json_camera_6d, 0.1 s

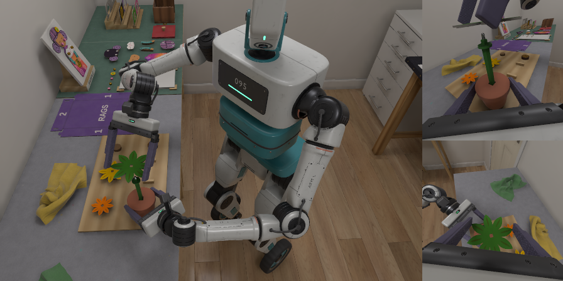R -250 88 949, -23 96 18, -93 -27 24, 117. L -230 196 1057, -61 -19 77, 74 -49 46, 91. Base. Camera 966, 0 -69 -72
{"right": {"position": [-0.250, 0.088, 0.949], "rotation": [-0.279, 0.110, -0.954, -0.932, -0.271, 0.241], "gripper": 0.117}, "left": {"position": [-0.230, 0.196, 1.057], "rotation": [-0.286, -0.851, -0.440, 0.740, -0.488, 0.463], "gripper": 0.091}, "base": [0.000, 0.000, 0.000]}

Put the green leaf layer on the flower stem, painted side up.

{"right": {"position": [-0.239, 0.110, 0.936], "rotation": [-0.278, 0.114, -0.954, -0.935, -0.259, 0.241], "gripper": 0.113}, "left": {"position": [-0.230, 0.196, 1.057], "rotation": [-0.286, -0.851, -0.441, 0.740, -0.488, 0.463], "gripper": 0.085}, "base": [0.000, 0.000, 0.000]}
